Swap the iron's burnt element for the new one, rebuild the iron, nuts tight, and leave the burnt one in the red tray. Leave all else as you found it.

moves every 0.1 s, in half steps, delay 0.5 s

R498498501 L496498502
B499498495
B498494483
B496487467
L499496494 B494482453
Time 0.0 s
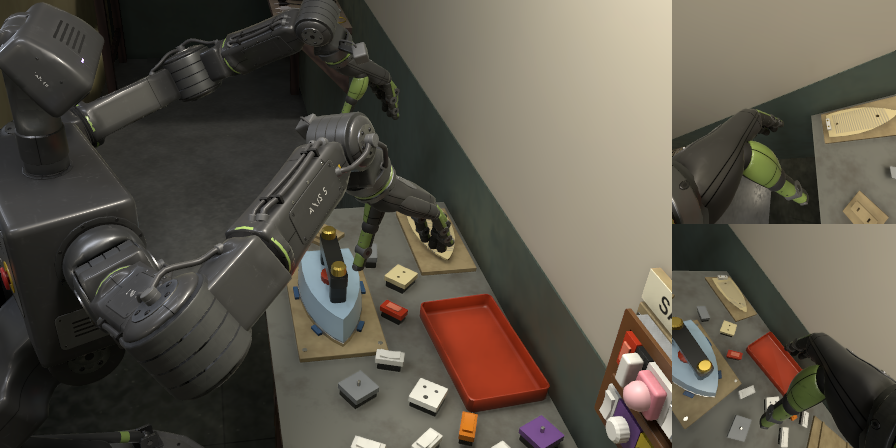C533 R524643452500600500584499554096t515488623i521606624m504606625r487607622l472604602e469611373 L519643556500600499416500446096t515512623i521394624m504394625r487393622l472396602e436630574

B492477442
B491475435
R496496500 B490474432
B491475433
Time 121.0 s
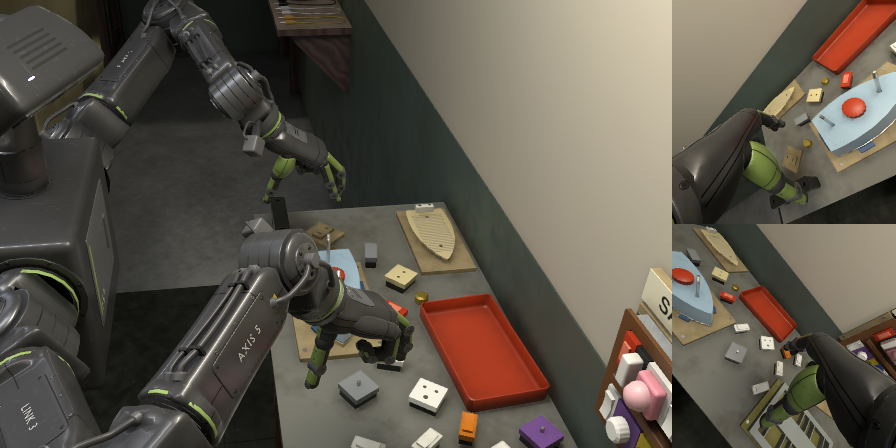C533 R510657412501600499587499548096t515488623i523606624m506606625r490540566l479539560e456622332 L493658509497598518401500484096t515512623i524397625m506394625r490460566l478461559e435600565

L517526455509500500500
L511544475e530510459
L503562492502500499500
L500566500
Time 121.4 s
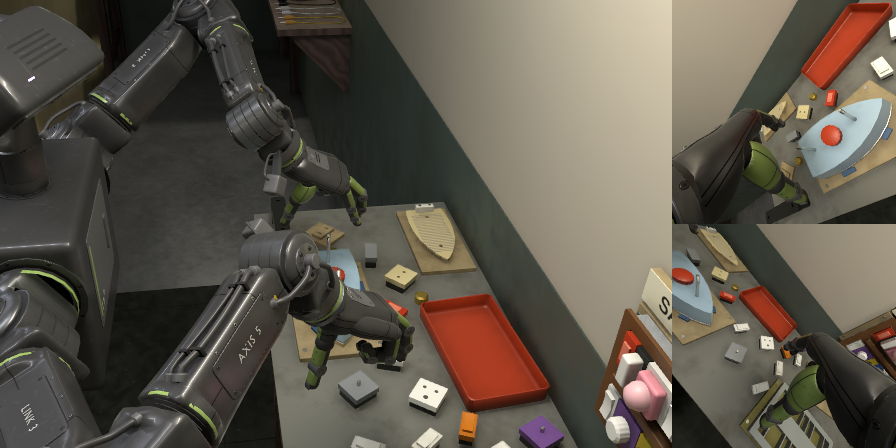C533 R510657412501600499587499548096t515488623i523606624m506606625r490540566l479539560e456622332 L501658492495595529401500484096t515512623i524397625m506394625r490460566l478461559e451594545

L496552502
L496532502
L496514502
L498504501
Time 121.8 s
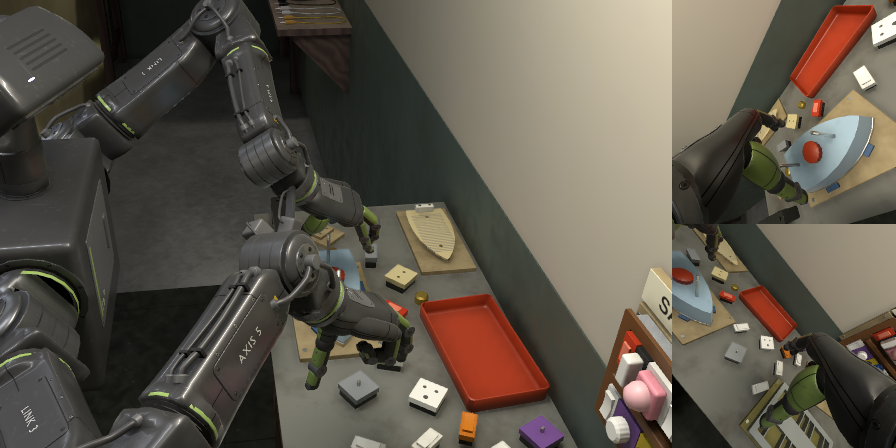C533 R510657412501600499587499548096t515488623i523606624m506606625r490540566l479539560e456622332 L504667485494594534401500484096t515512623i524396625m506394625r490460566l478461559e459596535

hold
hold
hold
hold
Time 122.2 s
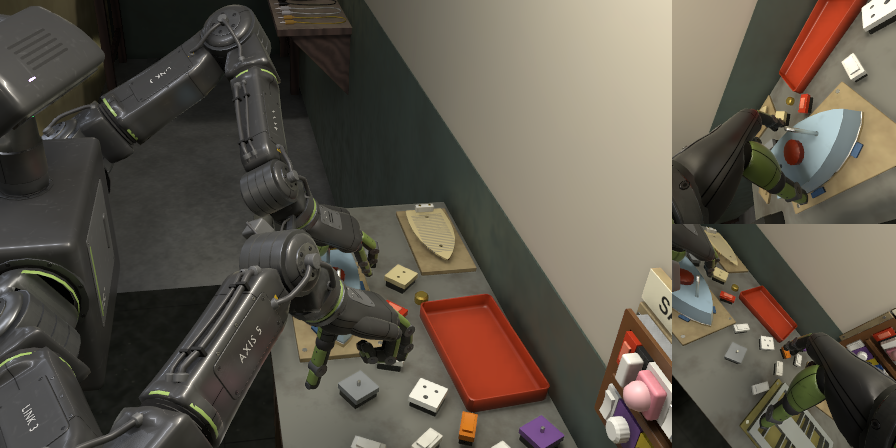C533 R510657412501600499587499548096t515488623i523606624m506606625r490540566l479539560e456622332 L504676485495594534401500484096t515512623i524396625m506394625r490460566l478461559e462600534

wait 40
L497510503
L497522503
L498528501
L498526501
L496514502
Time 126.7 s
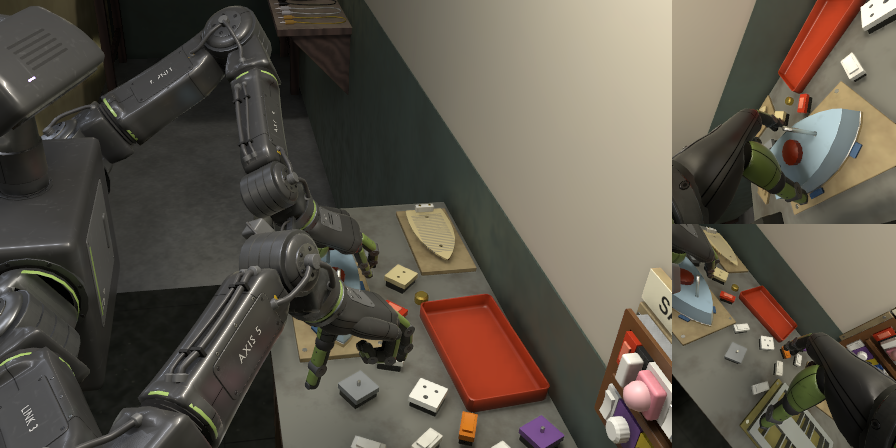C533 R510657412501600499587499548096t515488623i523606624m506606625r490540566l479539560e456622332 L504676485495594534401500484096t515512623i524396625m506394625r490460566l478461559e462600534

hold
hold
L499498503
Li500498499
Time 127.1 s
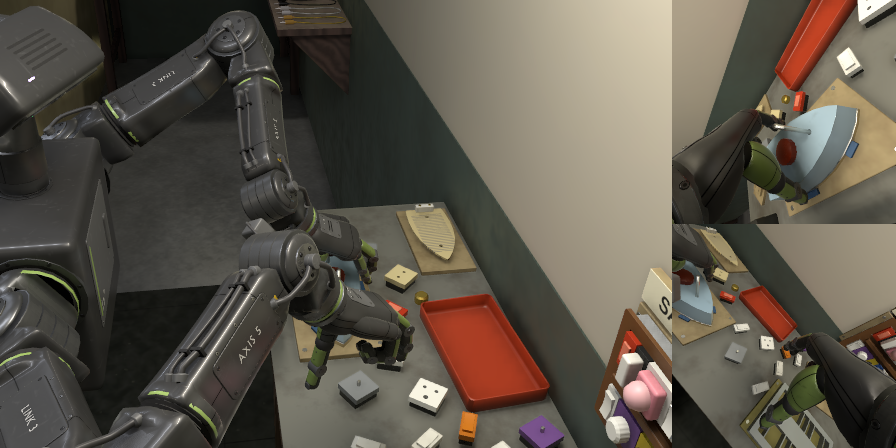C533 R510657412501600499587499548096t515488623i523606624m506606625r490540566l479539560e456622332 L504680485495594534401500484096t515512623i524396625m506394625r490460566l478461559e464602533

hold
Lt500498501i500501500m500501500
Lt500490501i500499500m500505500
Lt500491501
Lt500498501m500505500
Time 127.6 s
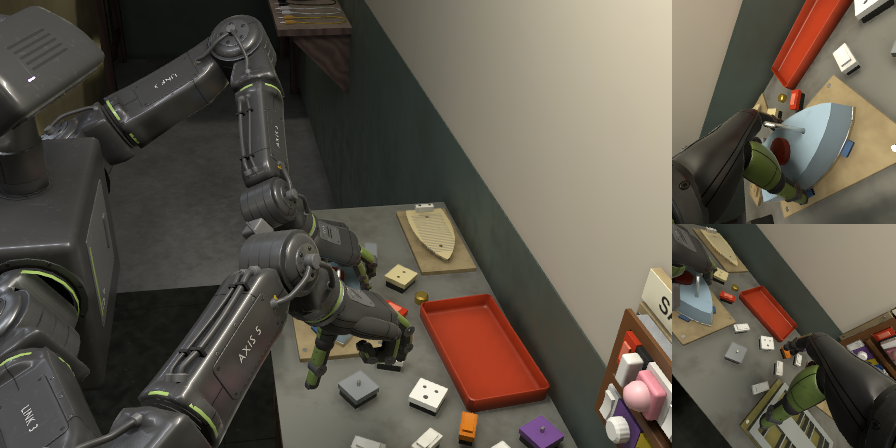C533 R510657412501600499587499548096t515488623i523606624m506606625r490540566l479539560e456622332 L504682485495594534401500484096t515512623i524396625m506394625r490460566l478461559e464604533

Lm500505500
Lm500505500
Lm500501500
Lt500487503i500505502m500505501r500500499
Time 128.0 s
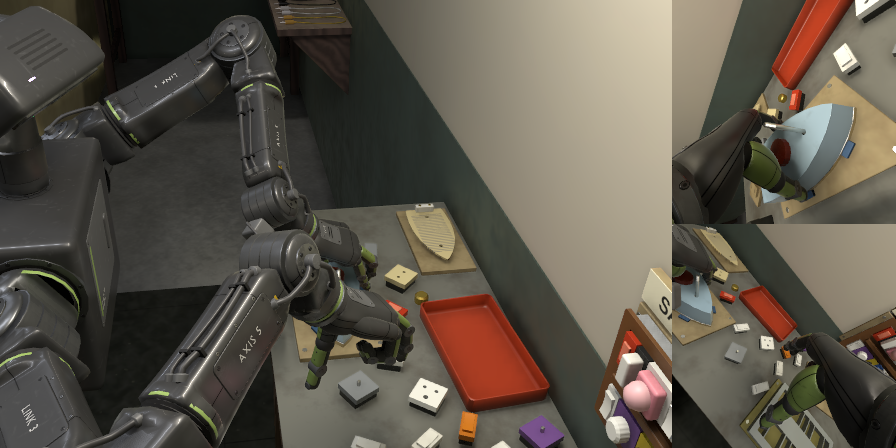C533 R510657412501600499587499548096t515488623i523606624m506606625r490540566l479539560e456622332 L504682485495594534401500484095t515507624i524397625m506397625r490460566l478461559e464604533

Lt501475503i499511503m500510500r500500497l501499498
Lt501468503i499515504m500515500
Lm500516500r500500497l501499497
Lr500500497
Ll500500498
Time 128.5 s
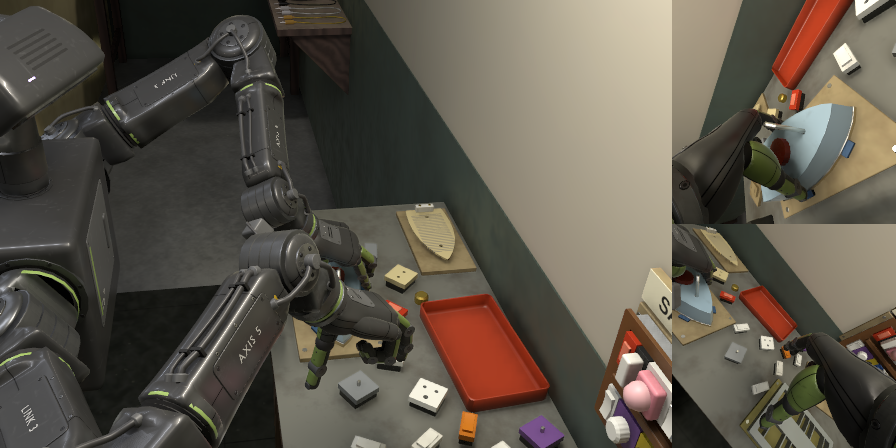C533 R510657412501600499587499548096t515488623i523606624m506606625r490540566l479539560e456622332 L504682485495594534401500484095t515508624i524396625m506401625r490460566l478461559e464604533

Lm500516499r500500497l500500498
hold
Li500511502r500499497l500499498
hold
Lt500471501r500499497l500499498
